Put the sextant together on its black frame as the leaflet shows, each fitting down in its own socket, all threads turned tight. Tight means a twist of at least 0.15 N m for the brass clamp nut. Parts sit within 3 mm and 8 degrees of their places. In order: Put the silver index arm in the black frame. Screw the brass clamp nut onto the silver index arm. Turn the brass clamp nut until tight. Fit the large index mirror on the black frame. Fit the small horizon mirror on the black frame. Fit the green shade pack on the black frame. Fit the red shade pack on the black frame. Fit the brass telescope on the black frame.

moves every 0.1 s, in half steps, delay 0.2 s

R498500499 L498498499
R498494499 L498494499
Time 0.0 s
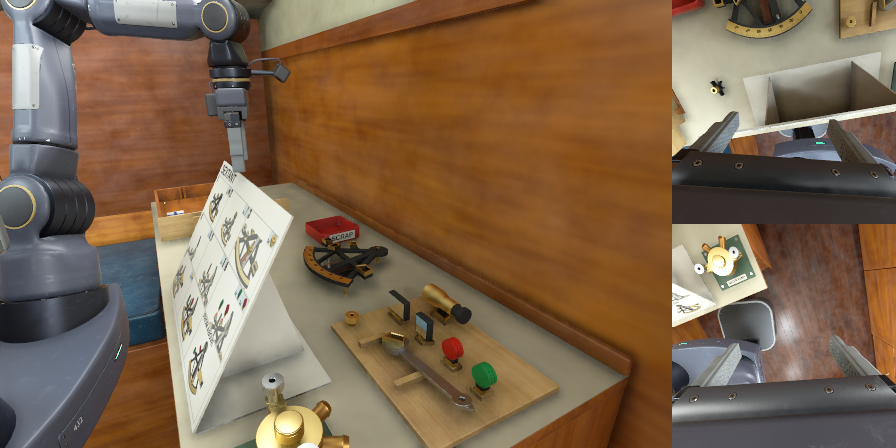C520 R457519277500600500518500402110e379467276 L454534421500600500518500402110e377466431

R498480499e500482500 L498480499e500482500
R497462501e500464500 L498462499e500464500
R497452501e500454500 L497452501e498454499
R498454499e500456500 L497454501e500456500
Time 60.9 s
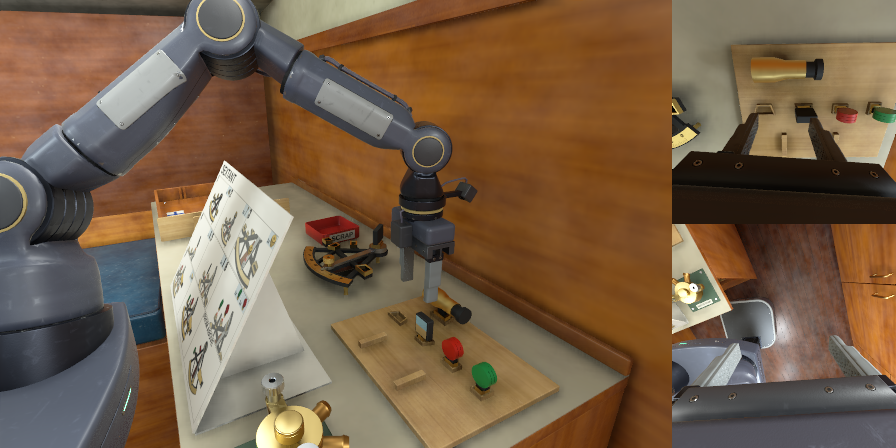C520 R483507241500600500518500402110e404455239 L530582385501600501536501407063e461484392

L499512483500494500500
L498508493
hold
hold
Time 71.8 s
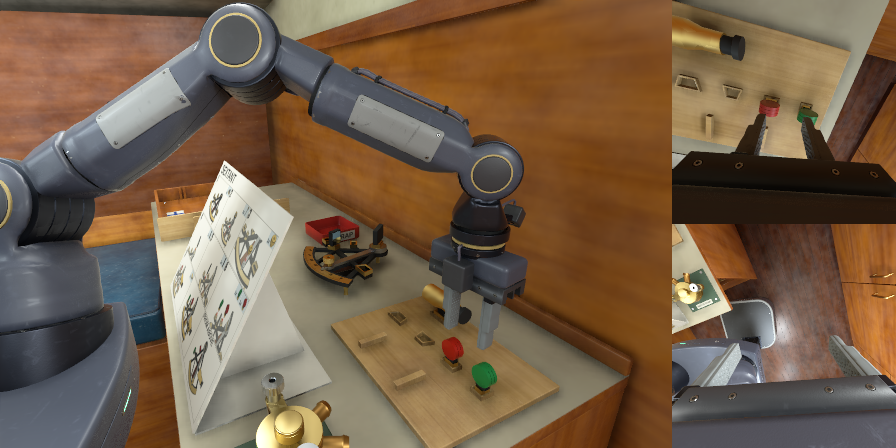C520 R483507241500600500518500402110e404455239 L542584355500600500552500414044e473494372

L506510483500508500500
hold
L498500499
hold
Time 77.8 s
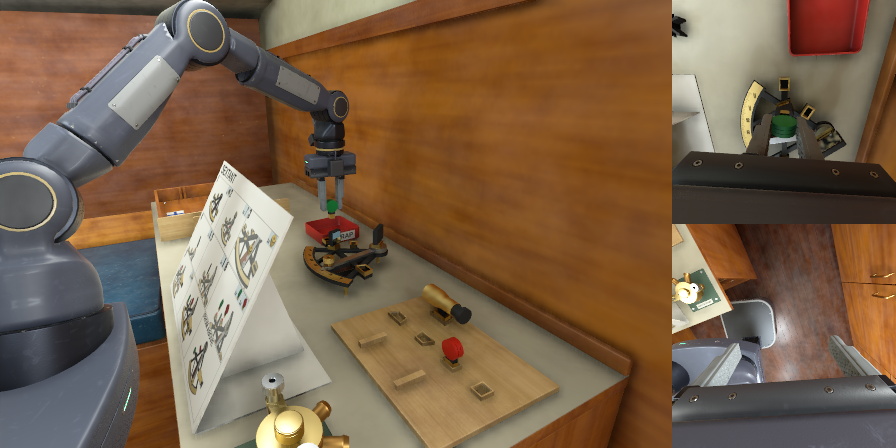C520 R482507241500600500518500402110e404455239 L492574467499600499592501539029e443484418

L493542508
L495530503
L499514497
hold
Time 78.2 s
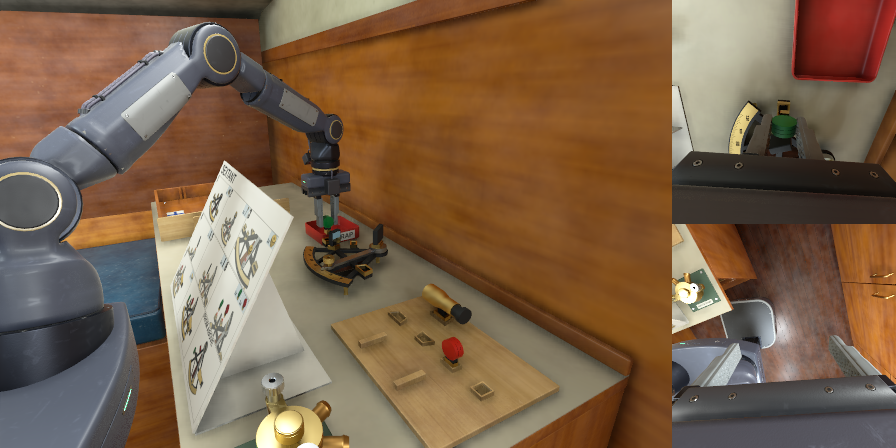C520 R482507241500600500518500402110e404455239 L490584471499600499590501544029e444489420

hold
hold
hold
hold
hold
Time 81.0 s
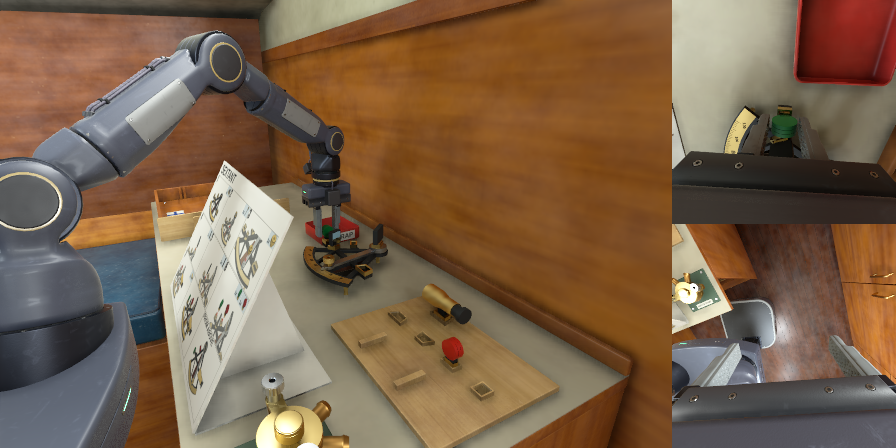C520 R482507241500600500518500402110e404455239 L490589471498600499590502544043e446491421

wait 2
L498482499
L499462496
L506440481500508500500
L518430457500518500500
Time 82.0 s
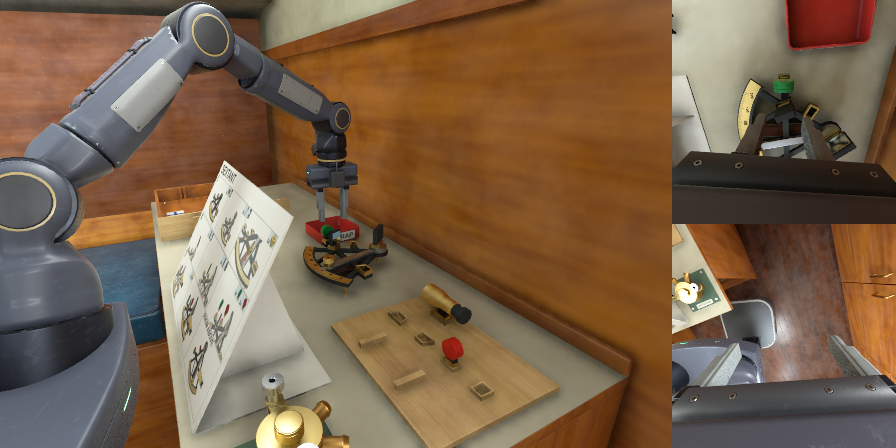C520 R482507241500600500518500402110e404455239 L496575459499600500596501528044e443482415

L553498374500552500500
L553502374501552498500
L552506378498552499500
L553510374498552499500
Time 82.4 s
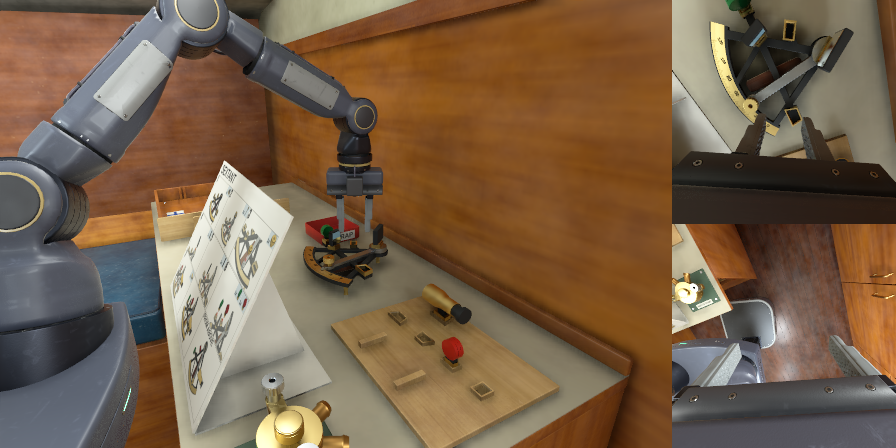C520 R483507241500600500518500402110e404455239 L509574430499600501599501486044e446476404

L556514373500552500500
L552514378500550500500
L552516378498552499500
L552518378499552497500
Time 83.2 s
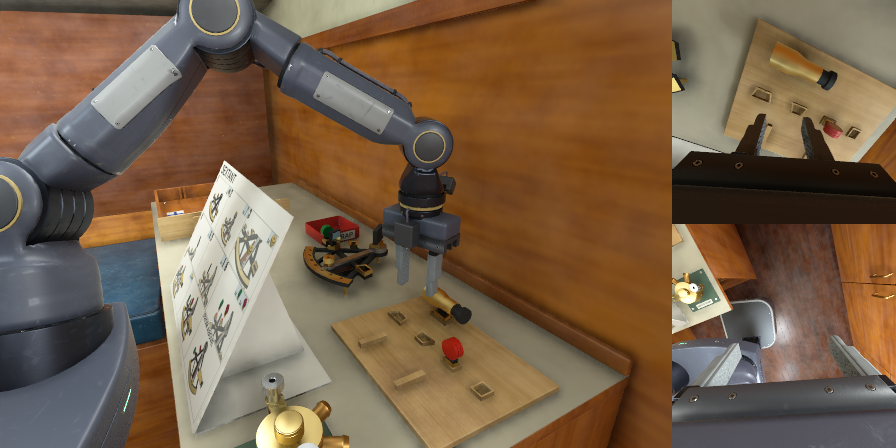C520 R483507241500600500518500402110e404455239 L530580382500600500567500426044e461482389

L526516439499526497500
L520516452499520497500
L512514470500512500500
L506512481500508500500
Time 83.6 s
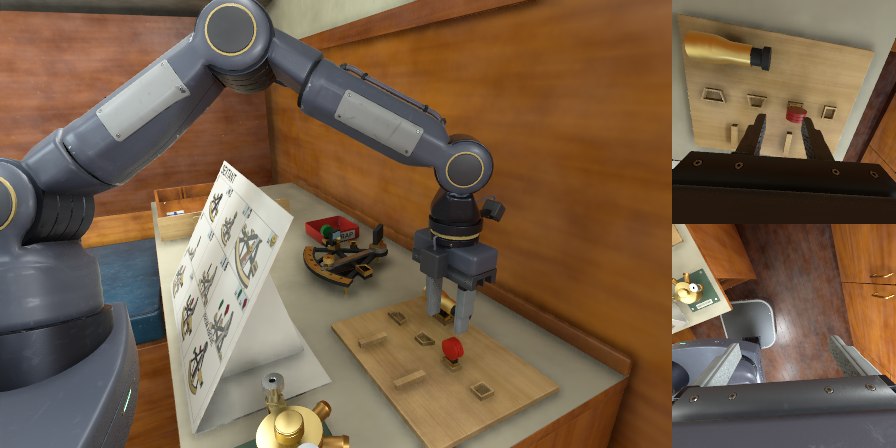C520 R483507241500600500518500402110e404455239 L537584367500600500548500412044e468488381

L502508492
hold
hold
hold
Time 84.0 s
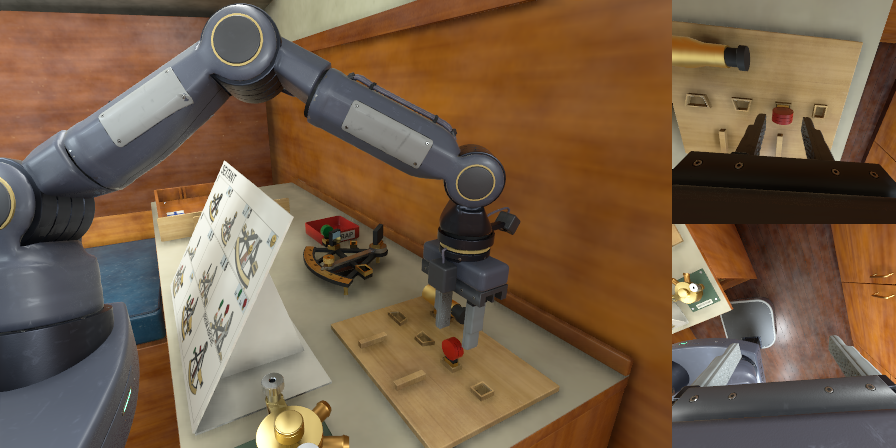C520 R483507241500600500518500402110e404455239 L538587363500600500544500410044e470492378

hold
hold
L497498503
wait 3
L497510501
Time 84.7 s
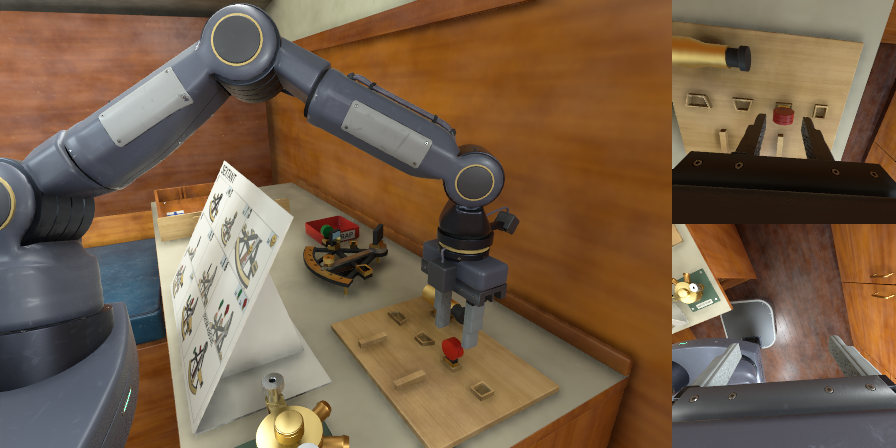C520 R483507241500600500518500402110e404455239 L538587363500600500544500410044e470491378

L496522501
L496532501e510520507
L497530501500502500500
L497524503
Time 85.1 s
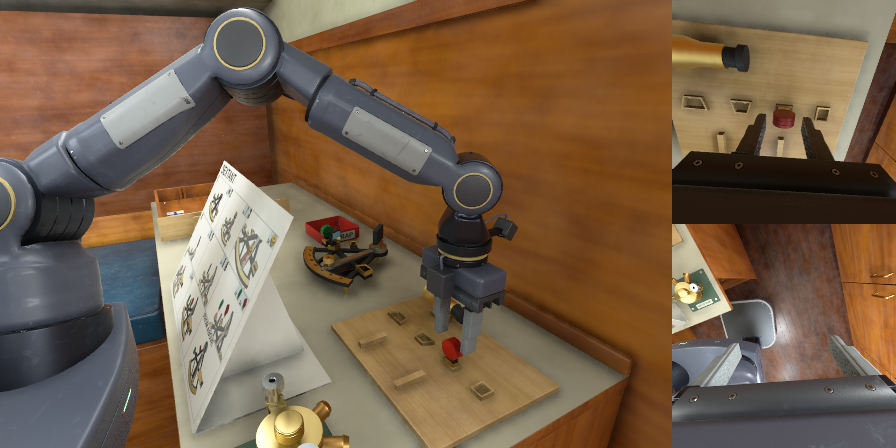C520 R483507241500600500518500402110e404455239 L538591363500600500544500410044e471493379

L497514501
L498506499
hold
hold
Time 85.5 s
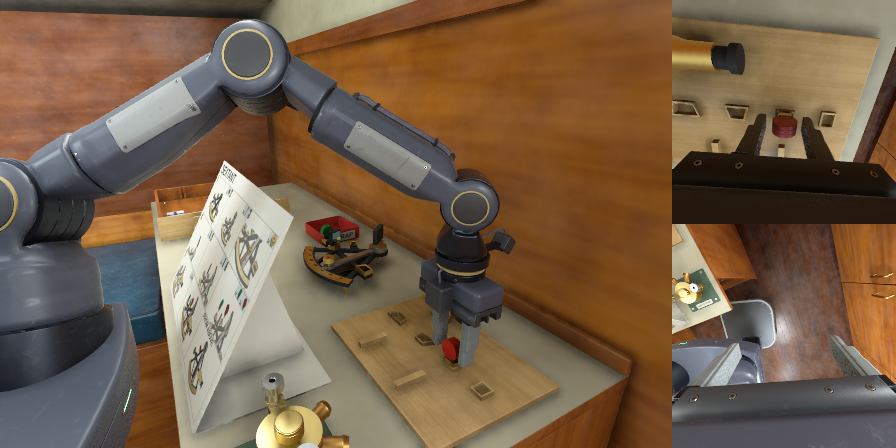C520 R483507241500600500518500402110e404455239 L538595364500600500543500410044e472496379

L497498501
L497498501500500500460
L497498501500500500460
L497498501500500500460
hold
L497500501500500500467
hold
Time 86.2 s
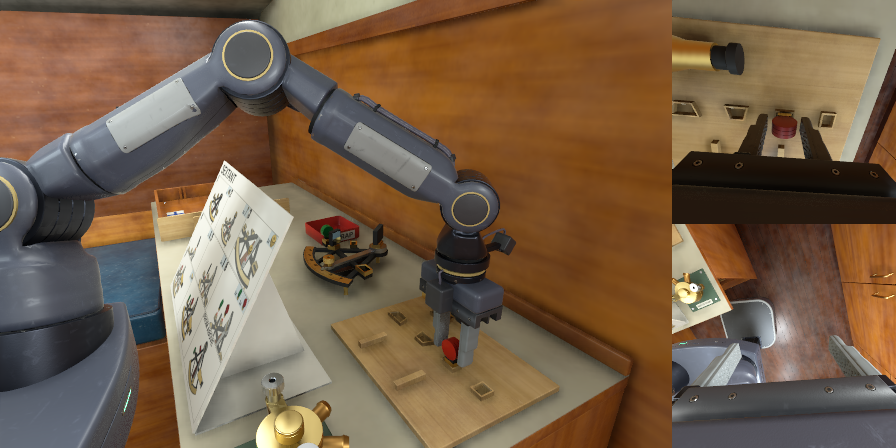C520 R483507241500600500518500402110e404455239 L538595364500600500543500410030e472496379

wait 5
L498484499
L496468505
L493448523499504497500
L483442547498506499500
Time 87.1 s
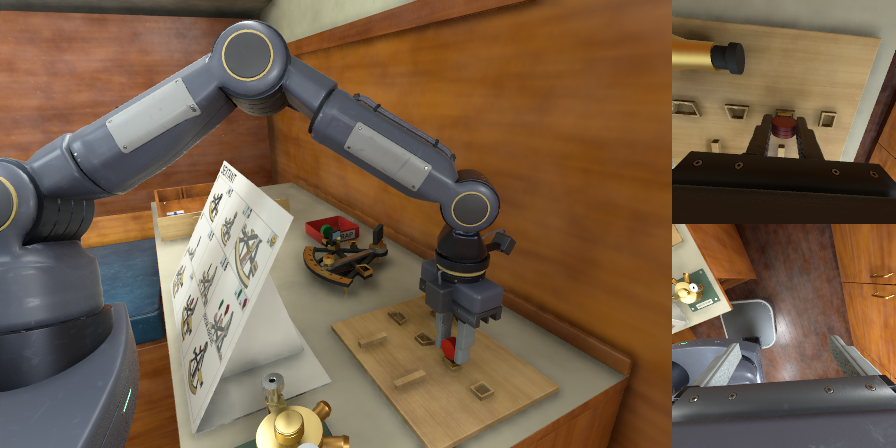C520 R483507241500600500518500402110e404455239 L538593364500600500543501410029e471494379

L474438580500510500500
L467444603500514500500
L464452612500516500500
L460458617502518501500
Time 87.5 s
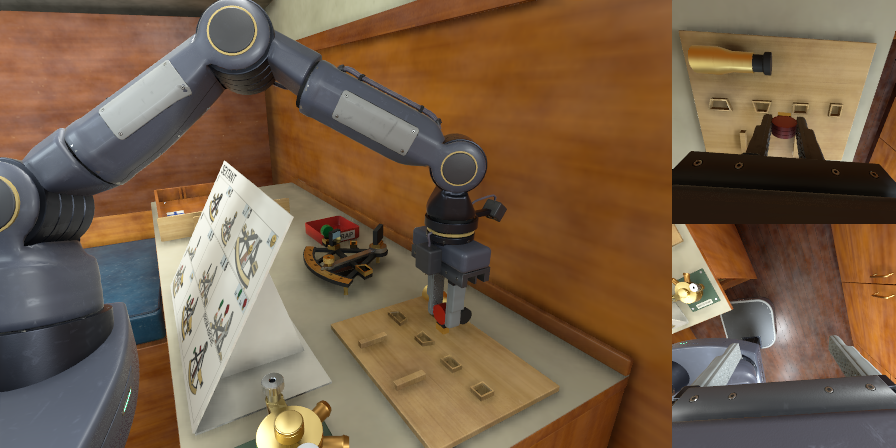C520 R483507241500600500518500402110e404455239 L534581376500600500538500407029e464485389

L460464619502518501500
L461468620502518501500
L461474622500518500500
L461478622500518500500
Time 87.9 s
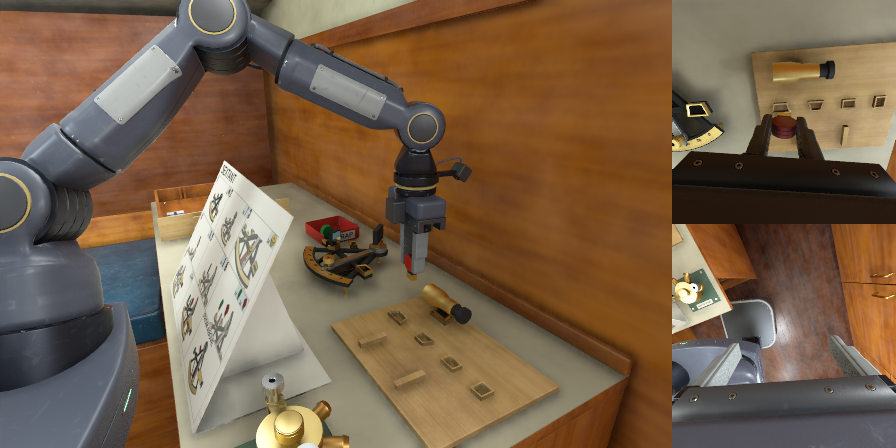C520 R482507241500600500518500402110e404455239 L526573400500600500525500403029e454481401

L461484622500516500500
L461490622502516501500
L460496624502518501500
L461504620502518501500
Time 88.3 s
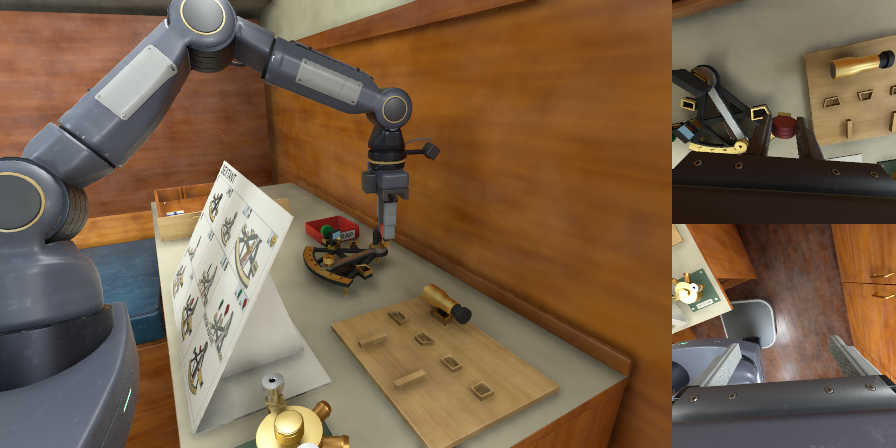C520 R482507241500600500518500402110e404455239 L520569423500600500514500401029e448481408

L465516610500516500500
L466526600500516500500
L472536579500512500500
L480542563503508499500
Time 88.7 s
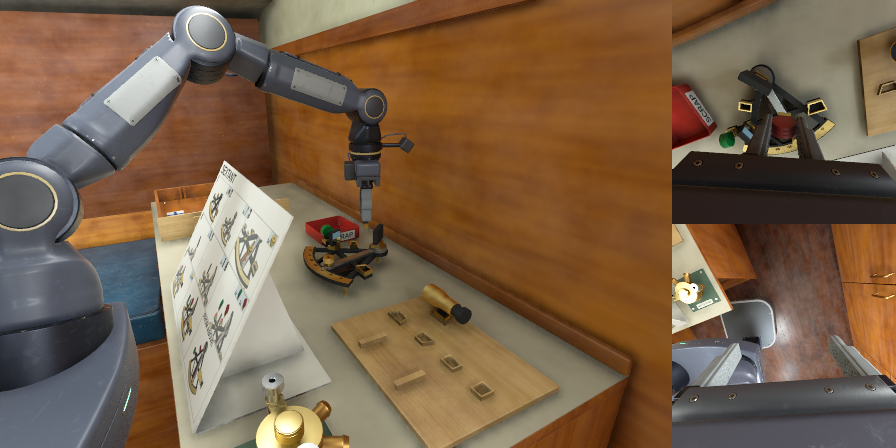C520 R482507241500600500518500402110e404455239 L511571451500600500501500400029e444488420

L487546542503506499500
L490546524
L494536511500502500500
L497526503
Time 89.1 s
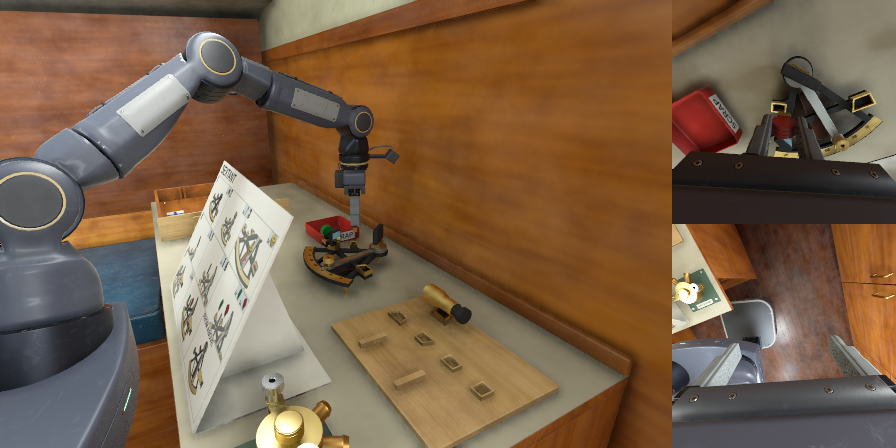C520 R482507241500600500518500402110e404455239 L507580463500600501494501400029e444495425

L498514499
hold
hold
hold
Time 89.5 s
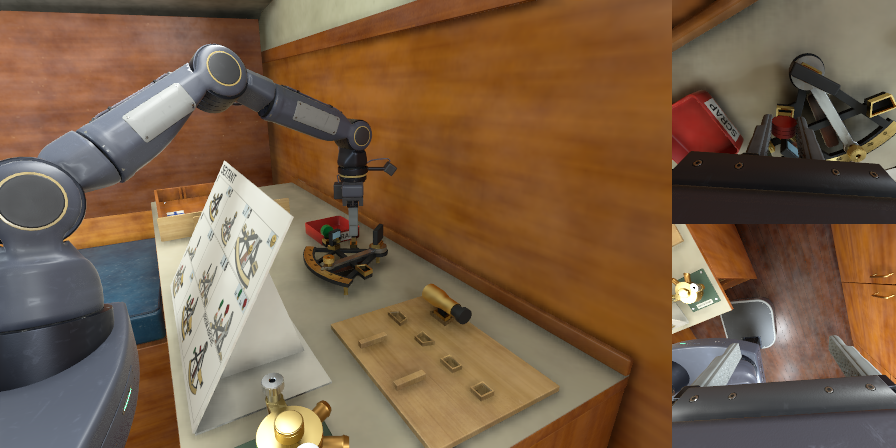C520 R483507241500600500518500402110e404455239 L507586464500600500494500400029e445497426

hold
hold
L499496496
hold
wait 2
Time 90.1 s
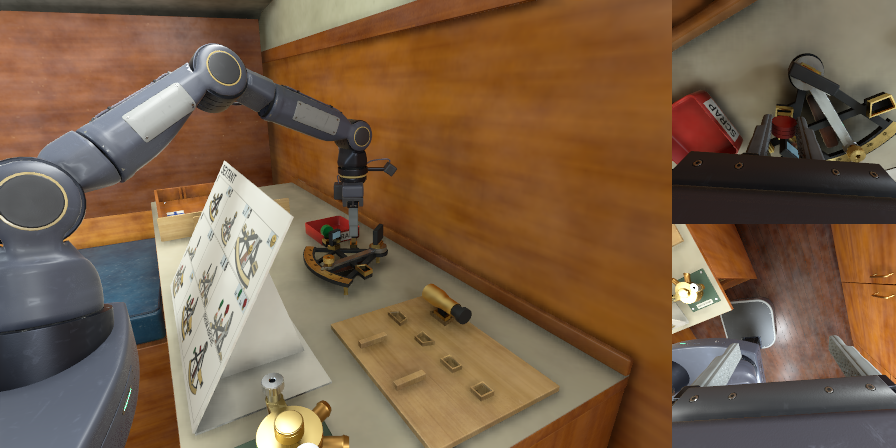C520 R482507241500600500518500402110e404455239 L507585464500600501494501400029e445496425

L498500499
L498504499502500501500
L498506499
L498506499
L498506499
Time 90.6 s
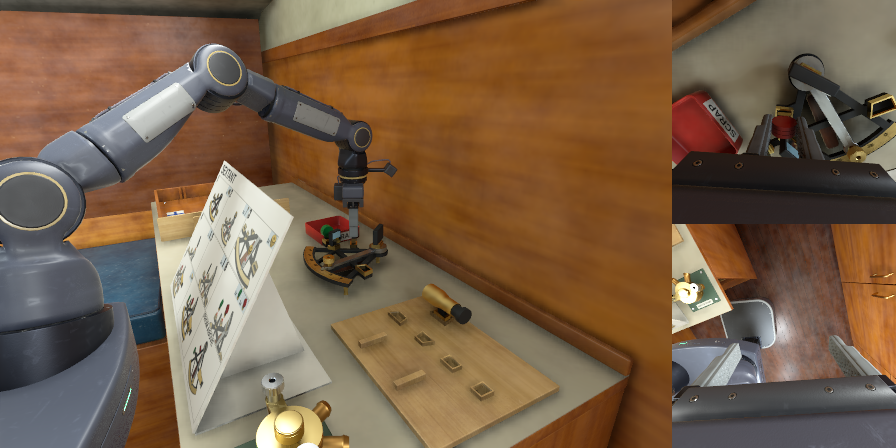C520 R482507241500600500518500402110e404455239 L507586464500600501494501400029e445497425

L498506499
L498506499e498508508
L498508499
L498506499
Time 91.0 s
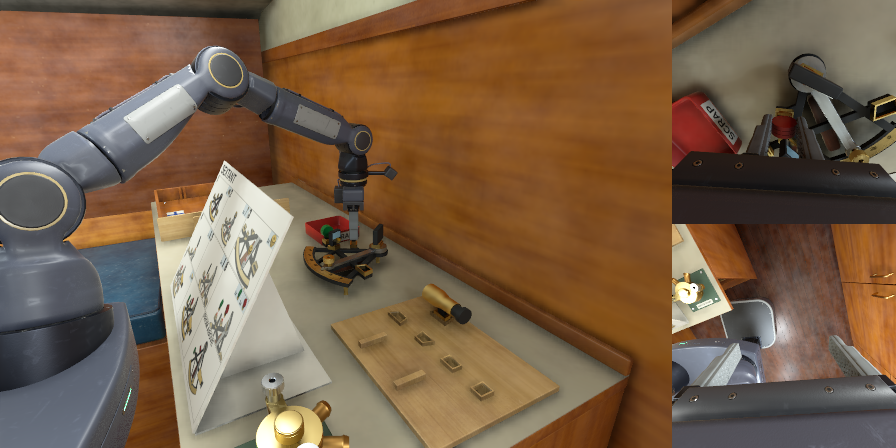C520 R482507241500600500518500402110e404455239 L507588464500600501494501400029e446497426

hold
hold
L498500499500500500513
hold
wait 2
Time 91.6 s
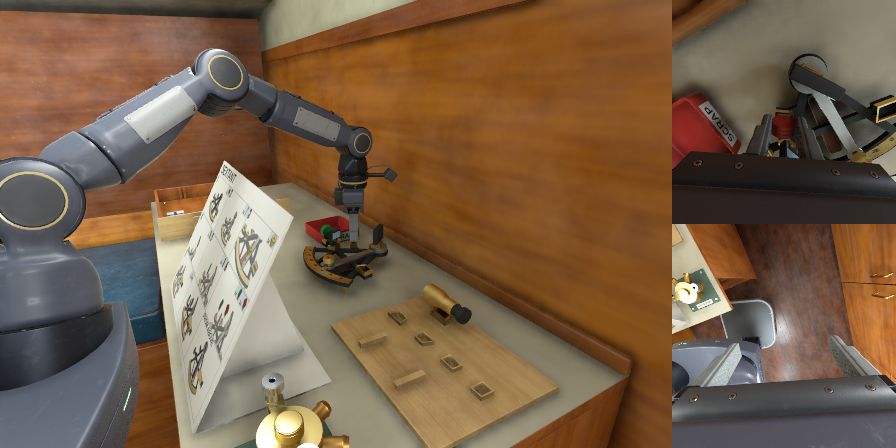C520 R482507241500600500518500402110e404455239 L507589464500600501494501400029e445498427

hold
hold
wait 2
L499480497
L499458497
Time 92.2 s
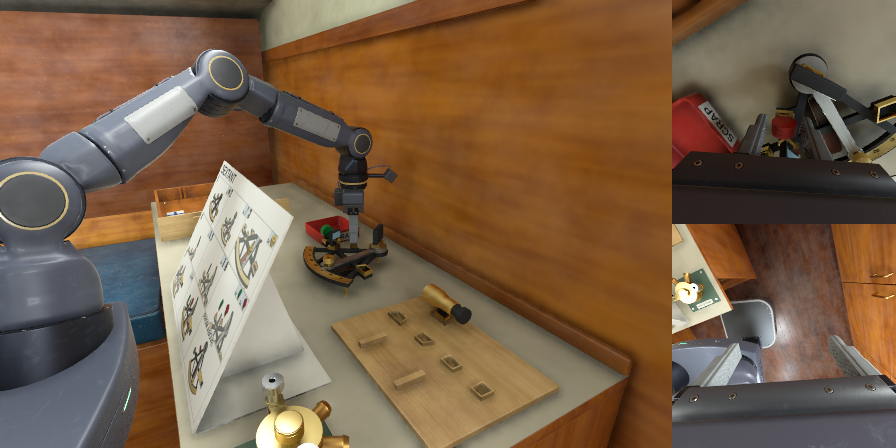C520 R482507241500600500518500402110e404455239 L507589464500600501494501400042e445499427

L501432492500504500500
L506420481503508499500
L527440442504524499500
L544476403507538498500
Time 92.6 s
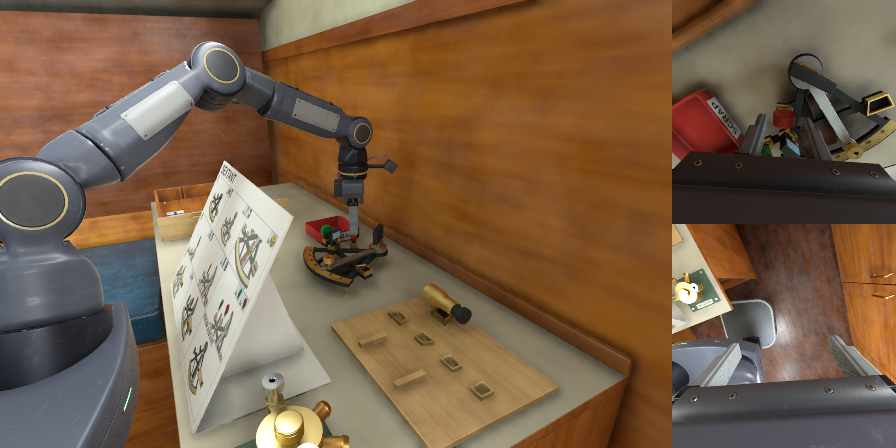C520 R482507241500600500518500402110e404455239 L507579463500600501492501400042e443492424

L555498381509548499500
L554504383509548497500
L554510383509548497500
L557512380508550494500
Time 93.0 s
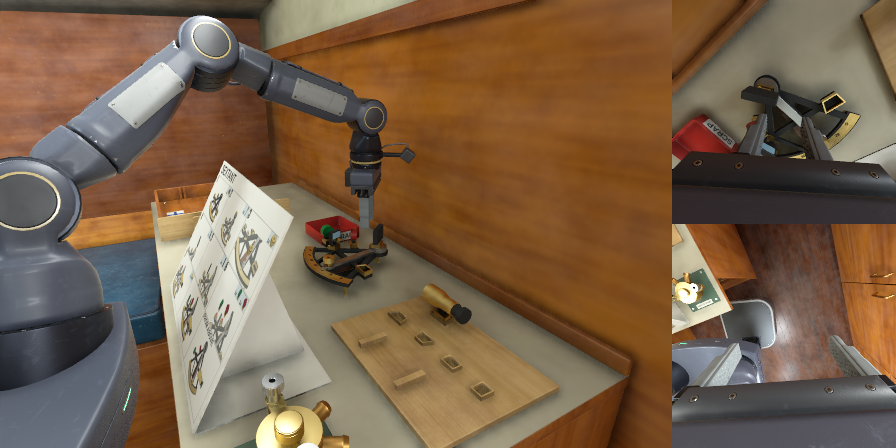C520 R483507241500600500518500402110e404455239 L517574443502600507465507407042e447486416

L557514382508548494500
L554516385506546494500
L553518389506544494500
L548518398504542493500
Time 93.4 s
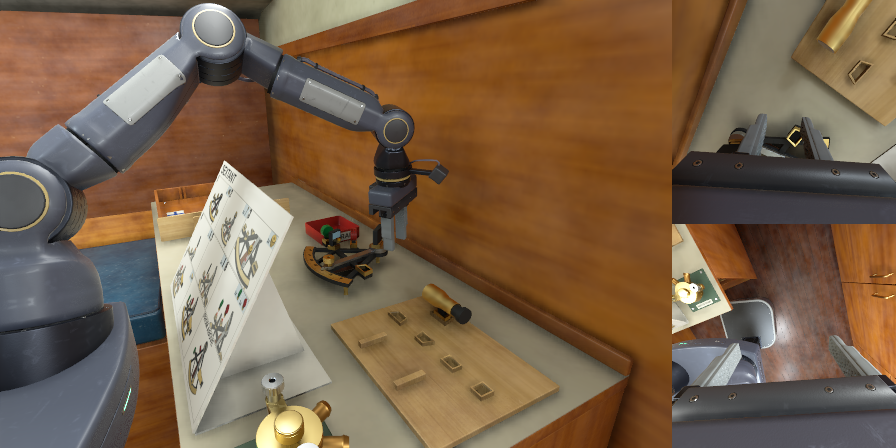C520 R483507241500600500518500402110e404455239 L527577422508599511438513422042e452485409

L541518412504536493500
L534518427504530493500e525518481
L527518442502524494500e522520484
L520516456501518496500e517516487
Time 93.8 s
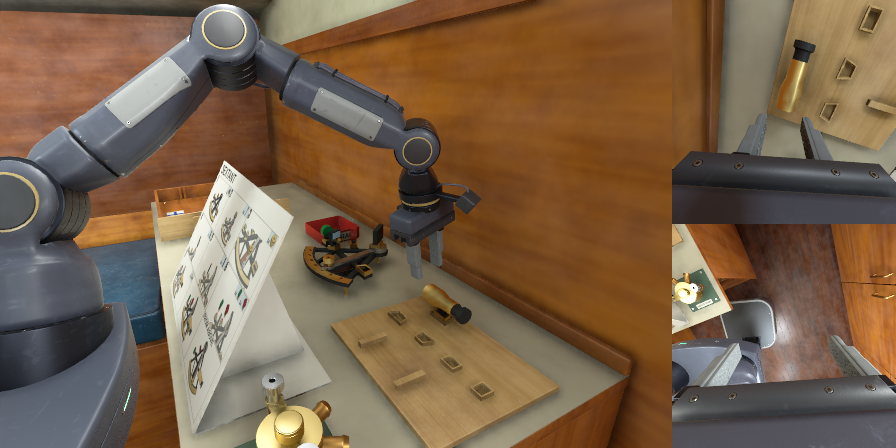C520 R483507241500600500518500402110e404455239 L539582398516598511418520447042e461488401

L514514471501512498500
L506512483501506498500
L500508494
hold
